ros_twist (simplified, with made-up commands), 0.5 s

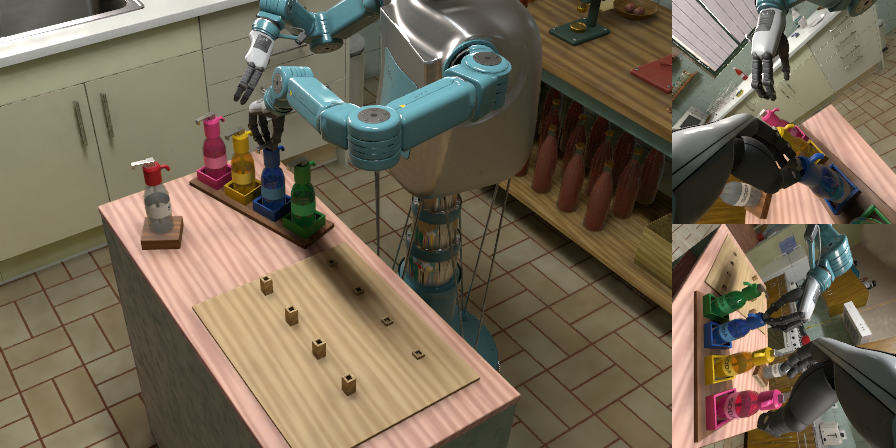R 437 -172 1110, 47 2 -88, 34 92 20, 67, tips 15 6 124, 21 88 126, 4 87 126. L 425 7 1083, 0 0 -100, -47 88 0, 12, tips 16 -32 124, 24 -59 126, 6 -58 125. Base. Camera 734 1502 2098, -23 -74 -63, -96 30 0

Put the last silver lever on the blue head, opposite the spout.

right_twist: {linear: {x: 0.000, y: 0.000, z: 0.000}, angular: {x: 0.00, y: 0.00, z: 0.00}}
right_gripper: {position: 0.067}
right_thumb: {thumb_x: 0.000, thumb_y: 0.000, thumb_z: 0.000}
right_index: {index_x: 0.000, index_y: 0.000, index_z: 0.000}
right_middle: {middle_x: 0.000, middle_y: 0.000, middle_z: 0.000}
left_twist: {linear: {x: 0.001, y: 0.000, z: 0.011}, angular: {x: 0.00, y: 0.00, z: 0.02}}
left_gripper: {position: 0.022}
left_thumb: {thumb_x: -0.001, thumb_y: 0.018, thumb_z: 0.002}
left_index: {index_x: 0.001, index_y: -0.018, index_z: 0.001}
left_middle: {middle_x: 0.000, middle_y: -0.016, middle_z: 0.001}
cmd_vel: {linear: {x: 0.000, y: 0.000}, angular: {z: 0.000}}
